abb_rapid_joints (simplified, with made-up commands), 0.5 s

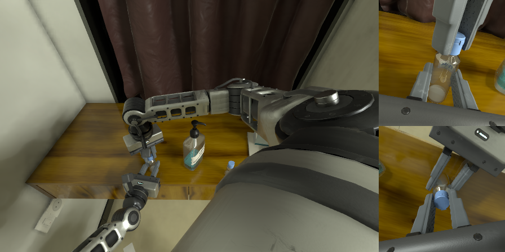R joints 52 46 -69 102 -117 88 67, 420 -208 855, 0 0 -100, 26 96 0, 21. L joints 40 -1 -99 57 90 25 142, 423 -212 797, 52 -84 -17, -85 -53 0, 29. Torso joints 462. Base. Head -48 45. Camera 94 -60 1338, 47 -52 -71, -74 -67 0
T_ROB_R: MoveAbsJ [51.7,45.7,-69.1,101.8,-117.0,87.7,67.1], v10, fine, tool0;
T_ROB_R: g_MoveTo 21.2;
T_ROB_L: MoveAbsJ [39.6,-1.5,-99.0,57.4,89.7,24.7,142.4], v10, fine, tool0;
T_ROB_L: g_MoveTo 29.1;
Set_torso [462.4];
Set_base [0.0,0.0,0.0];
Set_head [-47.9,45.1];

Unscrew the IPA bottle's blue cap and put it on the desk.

T_ROB_R: MoveAbsJ [56.6,46.9,-75.5,101.7,-113.8,84.2,9.9], v60, fine, tool0;
T_ROB_R: g_MoveTo 11.3;
T_ROB_L: MoveAbsJ [39.6,-1.4,-99.2,57.5,89.4,24.9,142.7], v10, fine, tool0;
T_ROB_L: g_MoveTo 23.4;
Set_base [-0.3,0.0,0.0];
